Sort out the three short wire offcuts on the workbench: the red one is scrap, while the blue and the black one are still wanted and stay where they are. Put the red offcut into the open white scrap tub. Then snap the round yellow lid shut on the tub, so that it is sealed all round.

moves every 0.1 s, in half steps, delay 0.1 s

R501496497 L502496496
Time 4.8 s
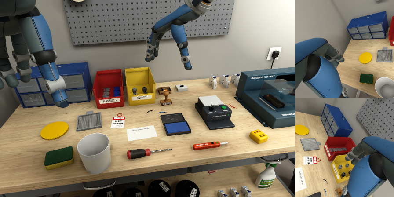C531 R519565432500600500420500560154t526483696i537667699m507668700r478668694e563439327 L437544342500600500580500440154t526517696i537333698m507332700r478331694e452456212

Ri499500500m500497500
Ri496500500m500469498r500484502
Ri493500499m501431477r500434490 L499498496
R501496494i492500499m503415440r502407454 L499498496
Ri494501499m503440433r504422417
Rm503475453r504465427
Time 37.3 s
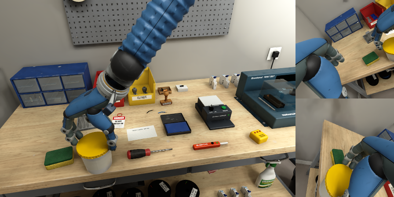C531 R451608364500600503404499529112t526504697i542642699m511642700r482569591e559462361 L399571312500600500532500405154t526517696i537333698m507332700r478331694e419489172

Ri500503500m500503500
hold
Rt501500500i500502500r500498506
Rt500501500r500498508
R504490499497500499500r500498509
R503480501i499500500r500499508
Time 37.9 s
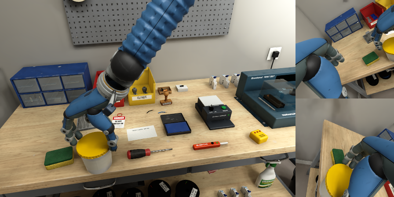C531 R451609364500600503404499529117t527503697i542646700m511645700r482567597e559462361 L399571312500600500532500405154t526517696i537333698m507332700r478331694e419489172

R504474502496500501500r500498507
R504470502496500501500t500501501r500499505
R504478502496500501500
hold
Rr500500501
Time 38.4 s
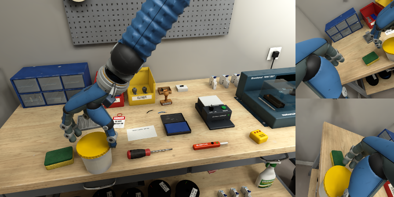C531 R451604364500600500404500529116t526504698i541646699m511645700r482565606e559457356 L399571312500600500532500405154t526517696i537333698m507332700r478331694e419489172

hold
hold
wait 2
R505498497
hold
hold
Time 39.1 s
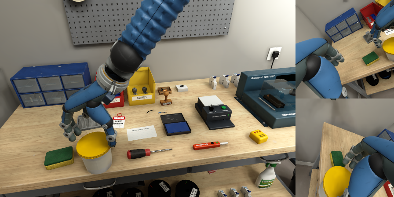C531 R451604364500600500404500529116t526504698i541646699m511645700r482565607e559457356 L399571312500600500532500405154t526517696i537333698m507332700r478331694e419489172

hold
Rt500501500i500497500m500498500
Rt500509500i500488500m500489500
Rt500510500i500487500m500488500
Rt500510500i500487500m500488500
Rt500509500i500488500m500488500
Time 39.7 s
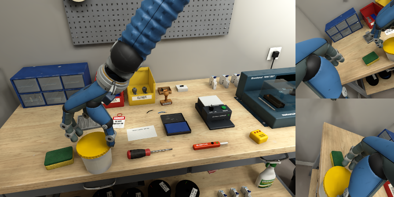C531 R451604364500600500404500529099t527511698i541635700m511636700r482565607e559457356 L399571312500600500532500405154t526517696i537333698m507332700r478331694e419489172

Rt500509500i500495500m500495500
Rt500509500i500496500m500495500
Rt500499500
Rt500499500
Rt500500499
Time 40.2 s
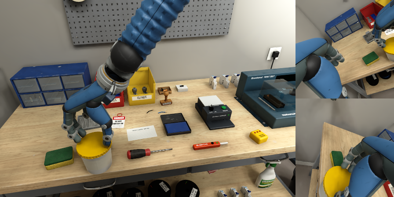C531 R451604364500600500404500529078t527521698i541624700m511624700r482565607e559457356 L399571312500600500532500405154t526517696i537333698m507332700r478331694e419489172

R503502498t500505499i500499500m500498499r500500498
R503508498t500505500m500499500r500499500
R503512498t500503500i500498500m500498500r500500499
R504516499i501500500m500501500r500500501
R504516499
R506522498
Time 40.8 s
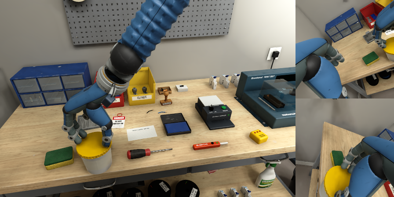C531 R451605364500600500404500529072t527525698i541623700m511623699r482565606e559458358 L399571312500600500532500405154t526517696i537333698m507332700r478331694e419489172

R506528498
R504532499m501501501
R506536498
R506540498t500502501i500502501
R506542498m501503502
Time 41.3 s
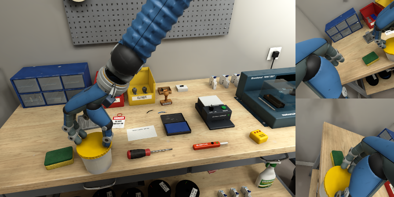C531 R451606364500600499404500530072t526524697i542622699m511622699r482565606e559460359 L400571311500600500532500405154t526517696i537333698m507332700r478331694e419489172

hold
R509544499t500504501i500504501
Rm501505502
Rt500505500i500505501
Ri500506501
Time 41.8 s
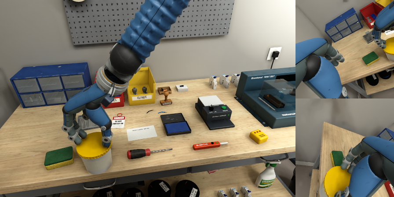C531 R451606364500600499405500530072t526524699i542621700m511622699r482565606e557459357 L400571311500600500532500405154t526517696i537333698m507332700r478331694e419489172

Rt500505500m501506502
Ri500507501
Rt500506500m501507502
R503500501500500500500t500499500i499514500m501513502
R506502498502498499500t500489500i499525499m501524501
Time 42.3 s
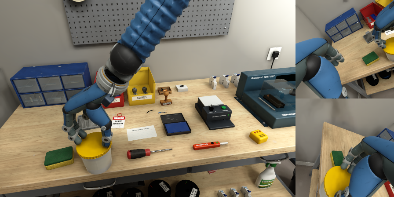C531 R451606364500600499405500530072t526525698i542622700m511623699r482565606e557459357 L400571311500600500532500405154t526517696i537333698m507332700r478331694e419490172

R508494497t500480500i499531498m500529501
R512474497t500478499i500514499m500528499
R513444498t500489499i501499500m499507499
R515418505t500498500i501492501m500494500 L509492496
R523410516t500502500m500489500e442424311
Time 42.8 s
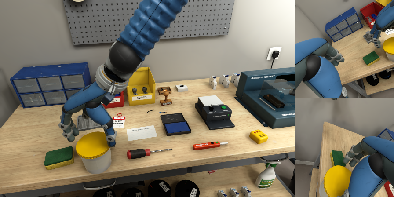C531 R451603364501600499404501529122t526504698i541649699m511654699r482565606e559456354 L399571312500600500532500405154t526517696i537333698m507332700r478331694e419489172

R531408532e444438309
R549412552e464454347
R563420566e480468386
R570424574e493478423
R569428572 L507496503
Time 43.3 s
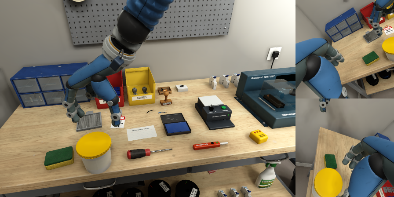C531 R459584372499600499404500528111t526506698i542643699m511644699r482565606e558440324 L399571311500600500532500405154t526517696i537333698m507332700r478331694e419489172

R558440560
R544454545
R528472527
hold
hold
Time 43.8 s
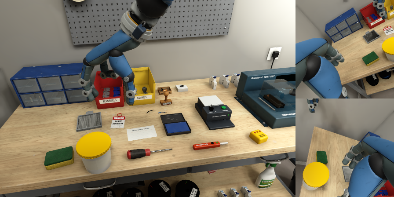C531 R468574382500600499404500529111t526506698i542643699m511643699r482565606e560438319 L400571312500600500532500405154t526517696i537333698m507332700r478331694e419489172

hold
hold
hold
hold
R503496501
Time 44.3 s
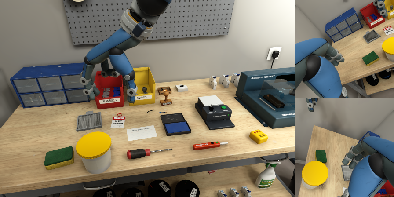C531 R468574382501600499404501529111t526506698i542643699m511643699r482565606e560438318 L399571312500600500532500405154t526517696i537333698m507332700r478331694e419489172

hold
hold
R503498501
hold
hold
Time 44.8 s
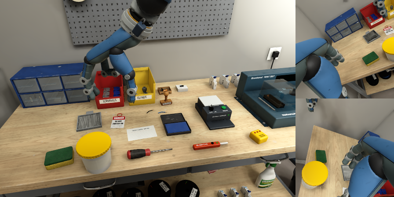C531 R468574382501600500404501529111t526506698i542643699m511643699r482565606e559438317 L399571312500600500532500405154t526517696i537333698m507332700r478331694e419489172

hold
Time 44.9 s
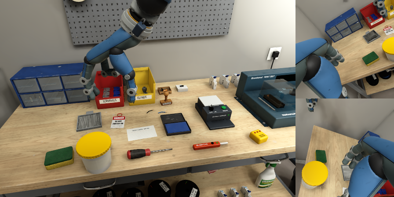C531 R468574382501600500404501529111t526506698i542643699m511643699r482565606e559438317 L399571312500600500532500405154t526517696i537333698m507332700r478331694e419489172

hold
hold
hold
hold
hold
hold
hold
hold
hold
hold
R503496501
done
